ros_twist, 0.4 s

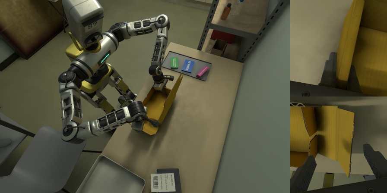R 472 -209 156, -2 9 -100, 25 -96 -9, 81. L 473 107 23, 42 0 -91, 1 -100 0, 9. Base. Camera 654 -424 908, -28 42 -86, 87 49 -5

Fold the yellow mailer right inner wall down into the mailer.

right_twist: {linear: {x: -0.007, y: -0.193, z: -0.055}, angular: {x: 0.20, y: 0.04, z: -0.52}}
right_gripper: {position: 0.081}
left_twist: {linear: {x: 0.000, y: 0.000, z: 0.000}, angular: {x: 0.00, y: 0.00, z: 0.00}}
left_gripper: {position: 0.000}
cmd_vel: {linear: {x: 0.000, y: 0.000}, angular: {z: 0.000}}
